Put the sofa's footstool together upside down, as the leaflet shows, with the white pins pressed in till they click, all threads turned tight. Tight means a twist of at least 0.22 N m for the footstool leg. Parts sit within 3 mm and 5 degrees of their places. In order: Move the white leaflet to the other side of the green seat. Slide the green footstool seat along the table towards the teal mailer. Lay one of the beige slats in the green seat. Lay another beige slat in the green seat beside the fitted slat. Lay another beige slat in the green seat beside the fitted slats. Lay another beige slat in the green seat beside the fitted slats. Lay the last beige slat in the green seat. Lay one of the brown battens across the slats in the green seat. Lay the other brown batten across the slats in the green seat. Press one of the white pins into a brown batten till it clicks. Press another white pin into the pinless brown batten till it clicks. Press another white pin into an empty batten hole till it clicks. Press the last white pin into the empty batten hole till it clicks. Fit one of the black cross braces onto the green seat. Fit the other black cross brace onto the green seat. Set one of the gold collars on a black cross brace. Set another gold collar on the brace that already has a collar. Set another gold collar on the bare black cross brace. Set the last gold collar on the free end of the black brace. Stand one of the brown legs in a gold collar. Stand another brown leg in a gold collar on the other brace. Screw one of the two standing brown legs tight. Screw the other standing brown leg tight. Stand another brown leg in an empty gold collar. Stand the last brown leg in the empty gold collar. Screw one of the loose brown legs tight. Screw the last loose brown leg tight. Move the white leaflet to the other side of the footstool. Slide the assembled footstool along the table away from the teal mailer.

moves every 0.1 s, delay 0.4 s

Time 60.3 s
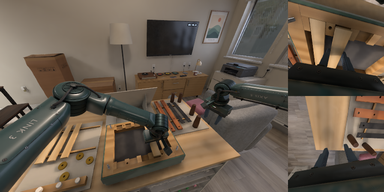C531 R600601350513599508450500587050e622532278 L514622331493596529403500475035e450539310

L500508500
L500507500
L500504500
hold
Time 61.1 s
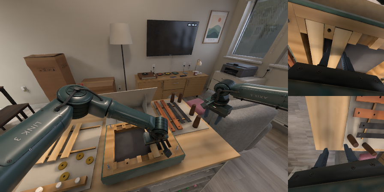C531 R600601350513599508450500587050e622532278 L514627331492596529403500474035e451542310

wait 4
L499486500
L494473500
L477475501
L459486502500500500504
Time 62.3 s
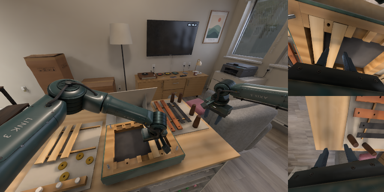C531 R600601350513599508450500587050e622532278 L510619331492595529403500474044e446536310

L445502503
L446502503
L446503503
L446502503500501501500
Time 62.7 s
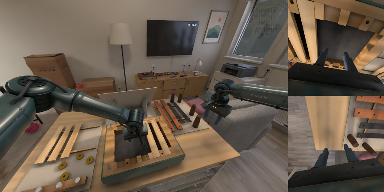C531 R600601350513599508450500587050e622532278 L488618332493595529403500475048e425533307

L446502503
L446502503e458510465
L446502503e461513463
L445502503500500500500e465515461
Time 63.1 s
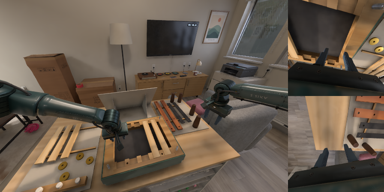C531 R600602350513599508450500587050e622532278 L465619333493595529403500475048e405532298

L445501504e470513461
L445502503e477509465
L446502503500501501500
L446502503
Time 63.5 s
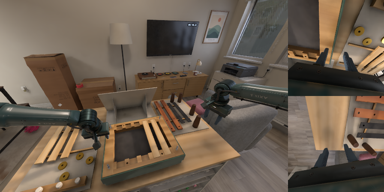C531 R600601350513599508450500587050e622532278 L442619334493596529403500476048e388535283

L446502504
L447503504e489510474
L451512503e493510482
L458522502
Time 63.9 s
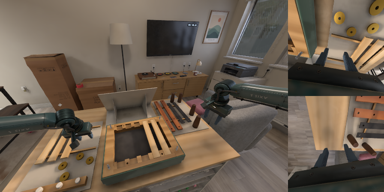C531 R600602350513599508450500587050e622533278 L416621336493596529403500477048e375540264

L474526502
L489526500
L498516500
hold
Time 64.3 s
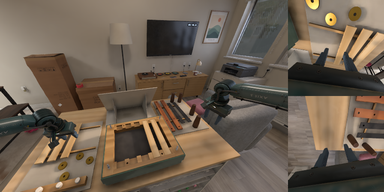C531 R600601350513599508450500587050e622532278 L396623337493596529403500477048e372543257

hold
hold
L500500500
hold
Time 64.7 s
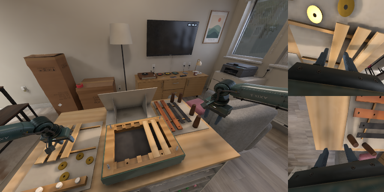C531 R600601350513599508450500587050e622532278 L389633337493596528403499477048e373545258

hold
L500510499
L500519498500500499500
L500521498
L500516500
L500509500
L500503500
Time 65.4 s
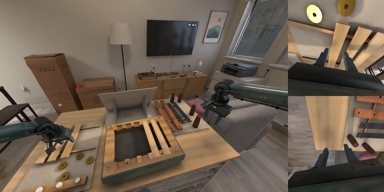C531 R600601350513599508450500587050e622532278 L389635337493596528403499477048e373546260

hold
L500499500500500500460
L500499500500500500460
L500500500500500500460
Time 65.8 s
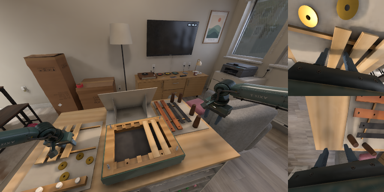C531 R600601350513599508450500587050e622532278 L389641336493596529403500477048e374547261

L500500500500500500464
hold
hold
hold
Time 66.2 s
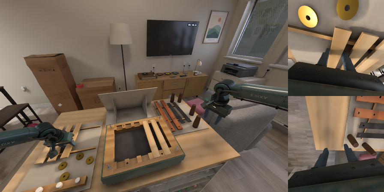C531 R600601350513599508450500587050e622532278 L389641336493596529403500477036e374547261

hold
L500485500
L500469500
L500455500
L502449500
L511448500
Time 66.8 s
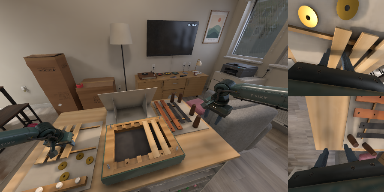C531 R600601350513599508450500587050e622532278 L389639336493596528403500477035e373546260

L523454498e500490495
L537469497e502490506
L548485496e506491517
L554497495e509494525
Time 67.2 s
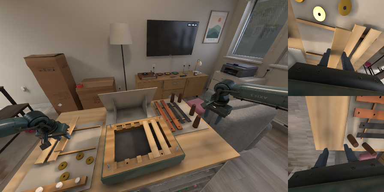C531 R600601350513599508450500587050e622532278 L390621336493596529403500477035e371544254

L555501495
L556503495500500500500
L556503495
L556503495
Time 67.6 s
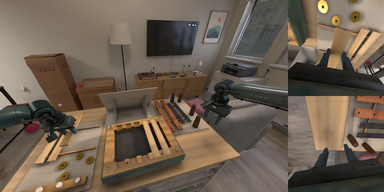C531 R600601350513599508450500587050e622532278 L406610335493596529403500477035e372540256

L555503495500499499500e526494539
L556502495
L555502495
L555503495
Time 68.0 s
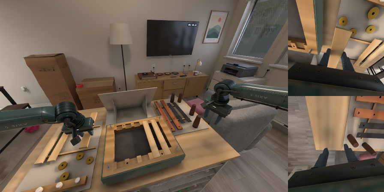C531 R600601350513599508450500587050e622532278 L430611333492596529403499477035e378538269

L555503495
L555502496
L556503495e549500531
L555503495501499500500
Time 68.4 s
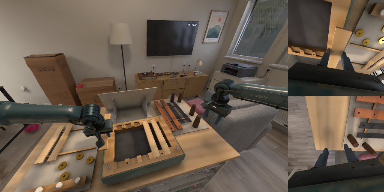C531 R600601350513599508450500587050e622532278 L454612331493596528403500476035e390536286

L555503495
L553506495
L548511496
L532519497
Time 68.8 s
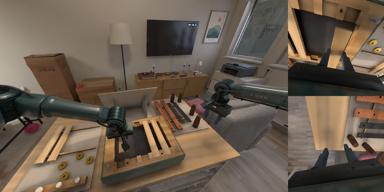C531 R600601350513599508450500587050e622532278 L477613329493596529403500476035e409537300

L514522499
L503516500
hold
hold
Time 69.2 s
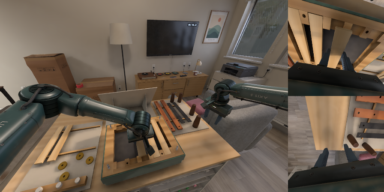C531 R600601350513599508450500587050e622532278 L499618327492595529403500475035e433541309

hold
hold
L499502500
L499504500500499500500
L500506499
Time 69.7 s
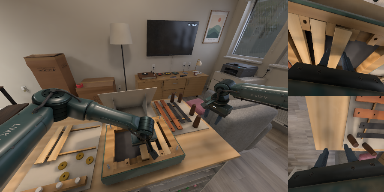C531 R600601350513599508450500587050e622532278 L500622327493595529403500475035e434544310

L500507499
L500507500
L500507500
hold
L500502500
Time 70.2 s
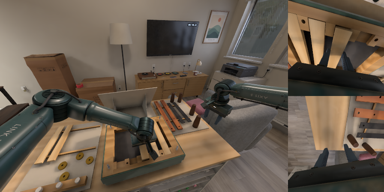C531 R600601350513599508450500587050e622532278 L500624327492595529403500474035e434545310

hold
hold
L500499500500500500510
L500499500500500500509
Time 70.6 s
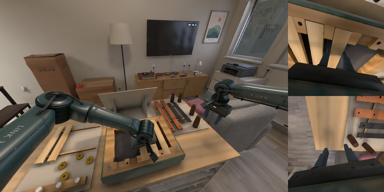C531 R600601350513599508450500587050e622532278 L500627327492595529403500474035e435547310

hold
hold
hold
hold
L498486500
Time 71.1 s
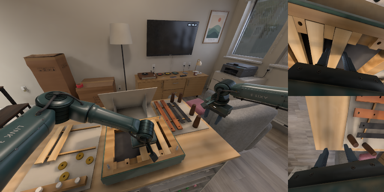C531 R600601350513599508450500587050e622532278 L500626327492595529403500474044e435546310

L494474501
L477475502
L459486502500500500503
L448495503
L446500503
L445502503
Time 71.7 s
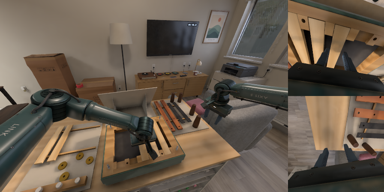C531 R600601350513599508450500587050e622532278 L499621327492595529403500474044e433543309

L445503503500501501500e455495474
L445502503
L446502503
L446502503
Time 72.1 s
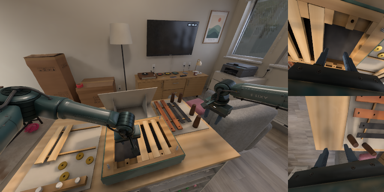C531 R600601350513599508450500587050e622532278 L479617328493595529403500474047e414540303

L445502503499500500500
L445502503
L446502503
L446503503e477500463
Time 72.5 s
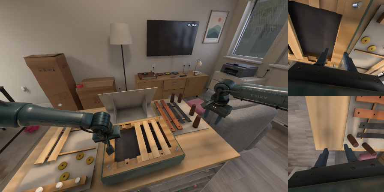C531 R600601350513599508450500587050e622532278 L456618330492595529403500475047e394538291

L445502504500501500500
L445502504
L446502503
L446502503
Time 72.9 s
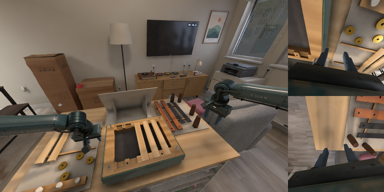C531 R600601350513599508450500587050e622532278 L433619331493596529403500476047e380540274

L446501504
L445502503500501501500
L446504503
L450512503
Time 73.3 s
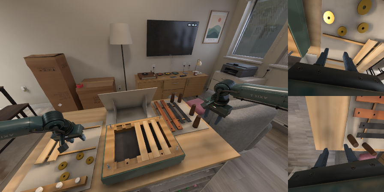C531 R600601350513599508450500587050e622532278 L410620332493596528403500476047e373541259

L458521503
L474526502
L489526500
L498516500
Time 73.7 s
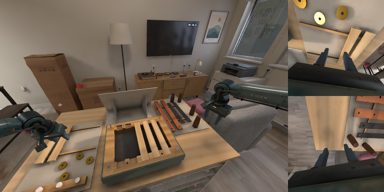C531 R600601350513599508450500587050e622532278 L387621333493596529403500477047e370543250

L500506500
hold
hold
hold
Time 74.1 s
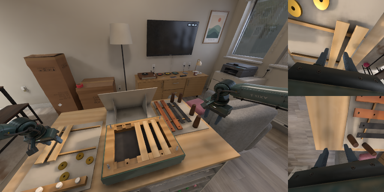C531 R600601350513599508450500587050e622532278 L374632333493596528403500477047e371545252

hold
L501509498
L502518497
L501520497
L500516499
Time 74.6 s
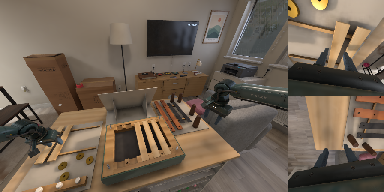C531 R600601350513599508450500587050e622532278 L374633333493596529403499477047e371545252

L500509500
L500503500
hold
L500500500500500500460
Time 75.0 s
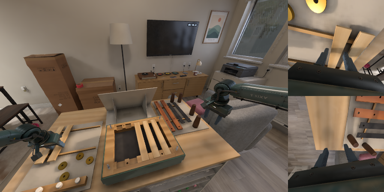C531 R600601350513599508450500587050e622532278 L375639333493596528403499477047e371546254

L500500500500500500460
L500500500500500500460
L500500500500500500463
hold
hold
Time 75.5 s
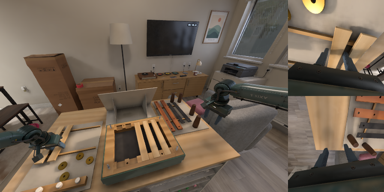C531 R600601350513599508450500587050e622532278 L375641333493596529403499477046e372547255

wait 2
L501484500
L504469500
L515459499
L528459497
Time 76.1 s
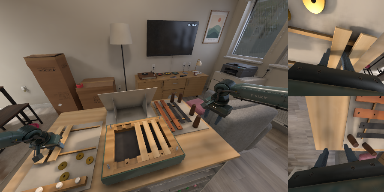C531 R600601350513599508450500587050e622532278 L375641333493596529403499477035e372547255

L541469496
L550481496
L555489496
Re500501500 L556491496500499500500e505494521
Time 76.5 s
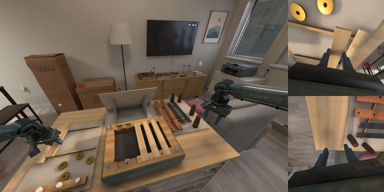C531 R600601350513599508450500587050e622532278 L381626332493596529403500477035e370545249

L557492495e507492525
L557491495e510494530
L556492494e512495531
Re499497500 L556492495500500499500e515493536
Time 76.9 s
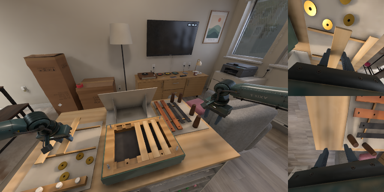C531 R600601350513599508450500587050e622532278 L403619330492596529403499477035e371543254

L556492495e521494539
L557491496e526492542
L556492495
L556491495500499500500
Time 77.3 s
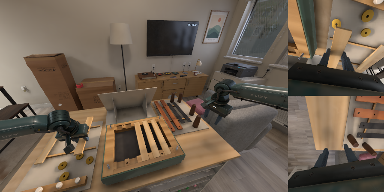C531 R600601350513599508450500587050e622532278 L424616329492595529403499476035e375541263

L556492495
L556492495
L556492496
L555496496e547496531
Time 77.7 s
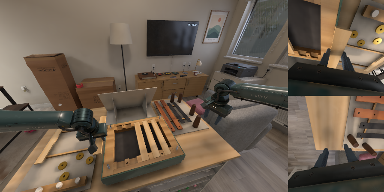C531 R600601350513599508450500587050e622532278 L448612327492595529403499476035e385538280

L549511496
L539525496
L523532498
L509529499501500499500
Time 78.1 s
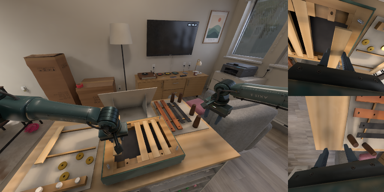C531 R600601350513599508450500587050e622532278 L472609325492595529403499475035e403537297

L501517500
L500506500
hold
hold
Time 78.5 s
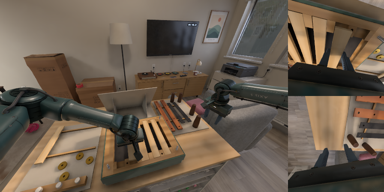C531 R600601350513599508450500587050e622532278 L486621324492595529403499475035e420543306

hold
L499501500
L499504499
L500507499
L500507500
L500507500
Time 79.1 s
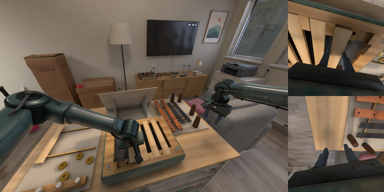C531 R600601350513599508450500587050e622532278 L486622324492595529403500475035e420544306

L500507500
L500505500
L500502500
hold
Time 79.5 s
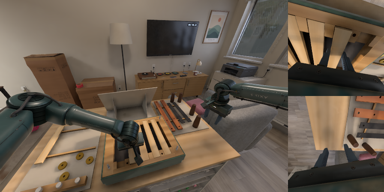C531 R600601350513599508450500587050e622532278 L486625324492595529403500475035e420546306

hold
L500500500500500500510
L500500500500500500509
hold
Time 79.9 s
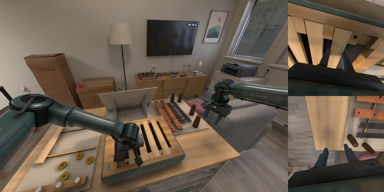C531 R600601350513599508450500587050e622532278 L486627324492595529403500475035e421547306

hold
hold
hold
L498486500
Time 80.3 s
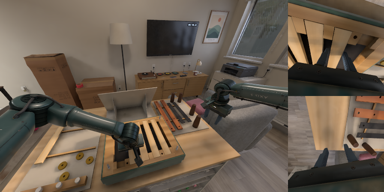C531 R600601350513599508450500587050e622532278 L486627324492595529403500475044e421547306

L494474500
L478476501501500500500
L460487502501500500504
L449496503501500500500
L446501503502500501500
L446503503e457495468
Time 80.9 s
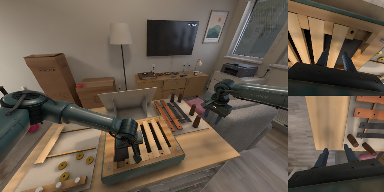C531 R600601350513599508450500587050e622532278 L482619324492595530403500475044e415542304

L447503503502501501500
L447503503
L446504502502500500500
L446503503502500500500
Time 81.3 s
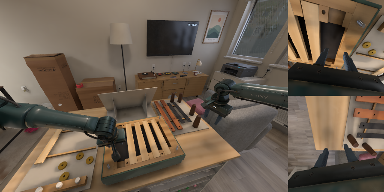C531 R600601350513599508450500587050e622532278 L463619325492594532403500475048e401541296

L446504503502500501500
L446503504
L446504503501500501500
L447503503502500501500
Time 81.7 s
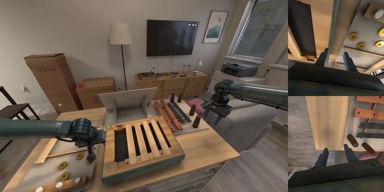C531 R600602350513599508450500587050e622532278 L437620326492594535403501476048e380541274

L447503503502500501500
L446503504502500501500
L446503503502501500500
L446503503502501500500
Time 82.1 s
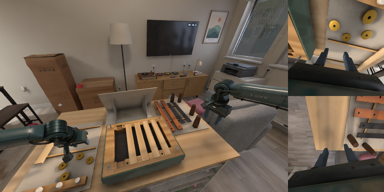C531 R600602350513599508450500587050e622532278 L417622327491593536403500476048e373543260

L446503503502500501500
L447504503502500501500
L447504503502500501500
L448507503
